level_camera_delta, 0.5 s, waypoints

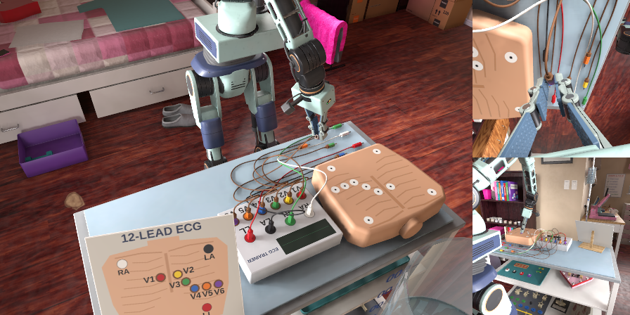R 241 695 835, 27 95 16, -70 8 71, 13. Base. Camera 860, 0 69 72, 100 0 0

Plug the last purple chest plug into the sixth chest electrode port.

R523460441455473542487 B500500500
